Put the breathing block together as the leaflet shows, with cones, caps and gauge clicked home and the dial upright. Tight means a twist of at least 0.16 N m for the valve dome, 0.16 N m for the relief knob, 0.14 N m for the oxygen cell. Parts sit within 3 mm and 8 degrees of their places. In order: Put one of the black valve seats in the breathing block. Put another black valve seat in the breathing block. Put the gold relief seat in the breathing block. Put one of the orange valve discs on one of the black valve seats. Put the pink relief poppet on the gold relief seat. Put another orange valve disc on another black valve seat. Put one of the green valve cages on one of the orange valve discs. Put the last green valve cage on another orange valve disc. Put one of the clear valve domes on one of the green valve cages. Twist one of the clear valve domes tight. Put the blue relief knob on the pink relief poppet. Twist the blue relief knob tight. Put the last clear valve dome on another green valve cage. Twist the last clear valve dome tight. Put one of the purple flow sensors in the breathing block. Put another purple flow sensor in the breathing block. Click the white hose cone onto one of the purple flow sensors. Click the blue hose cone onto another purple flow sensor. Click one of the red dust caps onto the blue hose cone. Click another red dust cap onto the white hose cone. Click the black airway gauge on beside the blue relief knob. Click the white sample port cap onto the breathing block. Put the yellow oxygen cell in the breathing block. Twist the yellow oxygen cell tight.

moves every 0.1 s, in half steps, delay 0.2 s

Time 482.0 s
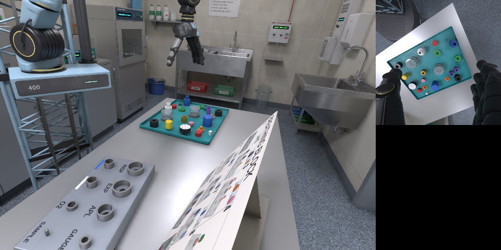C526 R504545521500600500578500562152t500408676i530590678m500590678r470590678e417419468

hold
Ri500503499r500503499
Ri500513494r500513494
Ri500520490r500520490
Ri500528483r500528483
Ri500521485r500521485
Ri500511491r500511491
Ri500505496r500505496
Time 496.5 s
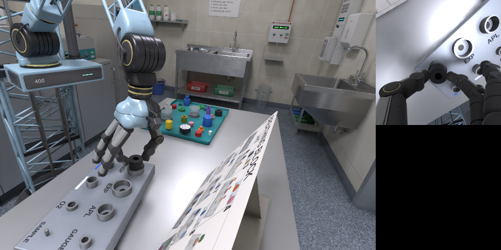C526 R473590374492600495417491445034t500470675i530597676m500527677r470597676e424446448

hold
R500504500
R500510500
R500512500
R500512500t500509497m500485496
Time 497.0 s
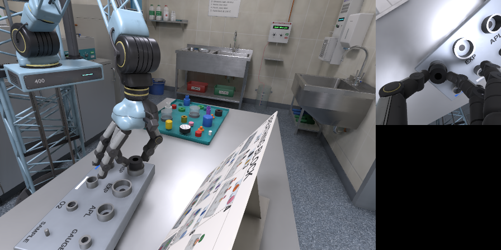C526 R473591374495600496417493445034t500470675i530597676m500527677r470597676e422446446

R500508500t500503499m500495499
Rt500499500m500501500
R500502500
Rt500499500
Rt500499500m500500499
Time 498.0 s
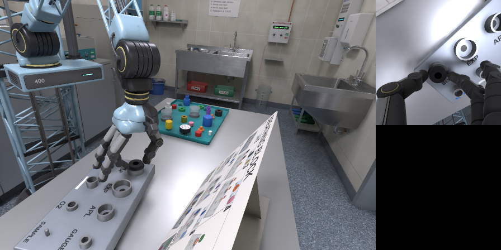C526 R473593374494600496417493445043t500465675i530597676m500532678r470597676e423447445

R501476503t500498500i500516490m500502500r500516490
R509464515500498500500i500514490r500514490
R518462534500494500500i500512491r500512491
R537474563500486500500i500508493r500508493
R552490589502478501500i500504496r500504496
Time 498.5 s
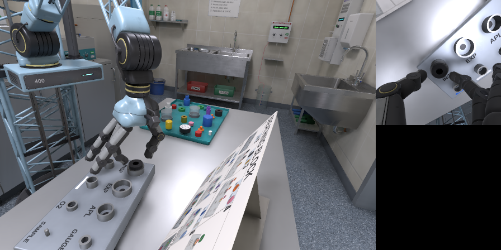C526 R474588376495600496417493444048t500463675i530618663m500535678r470618663e422445447

R564500607502474501500i500504496r500504496
R567500615500474500500e512490548
R566500616500472500500i500505496r500505496
R568500617500472500500i500505496r500505496
R568500617500472500500i500503497r500503497
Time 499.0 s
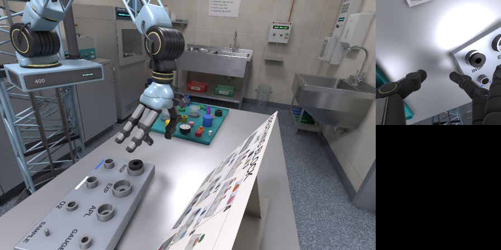C526 R489585401496600495430494428049t500462675i530621660m500535678r470621660e424441459

R568500617500474500500
R567500615502472501500
R569500615502472501500i500503497r500503497
R569500615501472498500r500504496
R566500616501474498500i500504496
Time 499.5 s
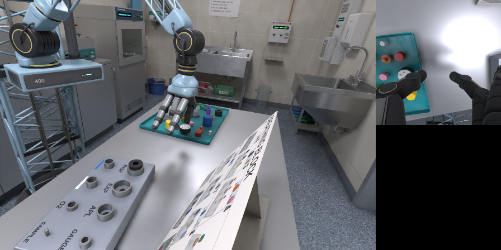C526 R506586431496600495451493413049t500462675i530622660m500535678r470622660e428441473

R567500615501472498500
R569500615500472500500
R568500617502472501500i500503497
R568500617502472501500
R567500615501474498500i500503497
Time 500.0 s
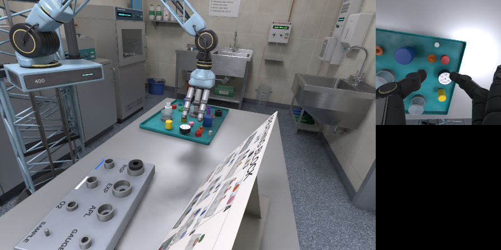C526 R522586458498600494471493404049t500462675i530622660m500535678r470622659e435445485

R567500615501474498500
R566500616501472498500e530538536
R567500615500472500500i500503497
R565502609500474500500
R558506600501476498500
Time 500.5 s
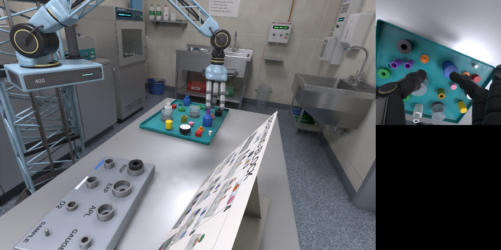C526 R541586492499600494498494400049t500462675i530621661m500535678r470622660e442454497

R543524574501482498500i500503497
R525540543501490498500
R511544520i500503497
R505532504i500503497
R499516497i500503497
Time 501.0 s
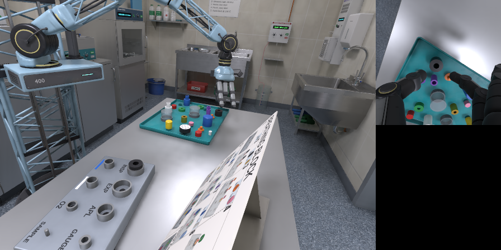C526 R552590511500600493514493401049t500462675i530619662m500535678r470622660e450467506

Ri500503497
hold
R500498500i500505496
hold
hold
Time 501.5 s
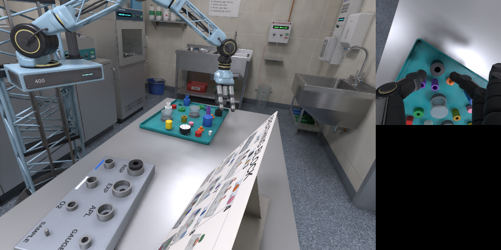C526 R553595512500600494514494401049t500462675i530616665m500535678r470622660e451469507

R498506499i500505496
R498514499i500505496
R498526499
R500532500t500501500m500499500r500503497
R500530500t500504500m500496500
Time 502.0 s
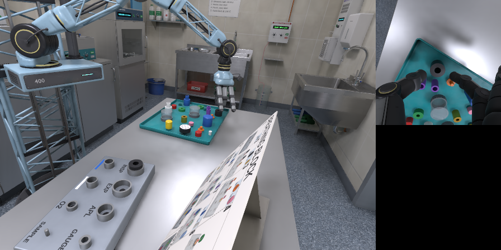C526 R553596512500600494514494401049t500462675i530623659m500535678r470622660e452470507

R500522500t500508500m500492500
R498514499t500511500m500490500
R498510499t500502500i500501499m500497500r500503497
Rt500505499i500499501m500491498r500501499
R500504500t500509497i500495504m500483494r500497502
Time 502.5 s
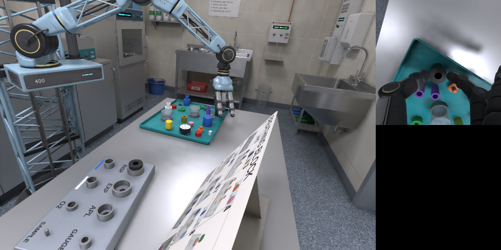C526 R552603512500600494514494401036t500469676i530623659m500528678r470621660e453473507

Rt500512496i500492506m500481493r500494505
Rt500514496i500491507m500480493r500493505
Ri500492506m500481494r500495503
Ri500492505r500496503
Ri500492505r500493504
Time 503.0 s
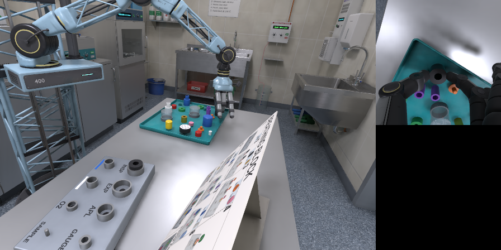C526 R553603512500600494514494401033t500470675i530615665m500526677r470613667e454474507

R498490499i500493504
R499474497i500492504r500496502
R496444494r500495502
R492422484i500494503r500494503
R478416458500498500500i500494503r500494503
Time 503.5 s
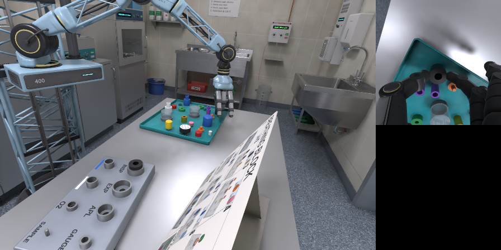C526 R552601511500600494514494401033t500470675i530603672m500527677r470604672e453472507

R462432430497496501500r500494503
R449458405497494501500
R441482393497492501500
R437496385497492501500
R438500383498492499500
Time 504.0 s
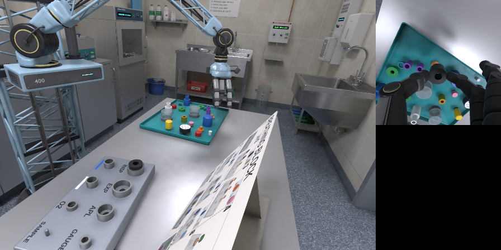C526 R544584495501600492517492402033t500470675i530595676m500527677r470596676e444457500

R437500385498494499500e466462440
R436500384497494501500e466466440
R437498385496492500500e467468445
R437498387496492500500
R437498385496492500500
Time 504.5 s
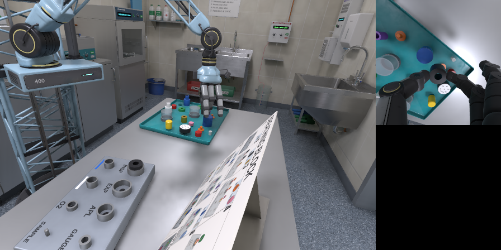C526 R530584468502600491523491403033t500470675i530595676m500527677r470595676e435446486

R437500385497494501500
R439500386498494499500
R437500385496494498500
R437498385496492500500
R437498387497492501500
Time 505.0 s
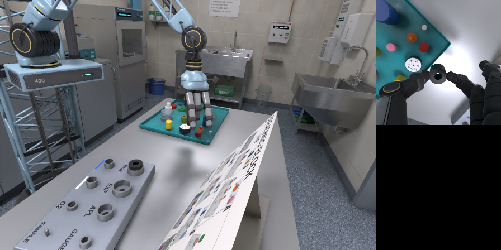C526 R512584436504599489530488406033t500470675i530595676m500527677r470595676e427440471

R437500385498494499500
R437500385496494498500
R437500387496492498500
R439498386496492498500
R437498385496494498500e460502434
